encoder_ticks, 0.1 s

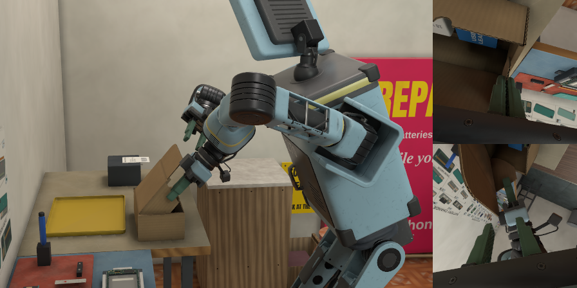R joints 86 46 -56 137 64 -51 158, 413 -20 239, 37 83 -43, -77 1 -64, 34. L joints 141 24 -125 130 -129 71 119, 487 103 126, 69 0 -73, -2 100 -1, 2. Torso joints 435. Base. Camera 639 1555 693, -18 -94 -28, -98 18 2
3031,2569,1407,3612,2779,1463,3847,34,3654,2319,627,3523,577,2851,3400,2,435,0,0,2048

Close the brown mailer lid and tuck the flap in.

3035,2607,1420,3572,2863,1495,3760,34,3653,2321,627,3525,572,2850,3402,0,435,0,0,2048
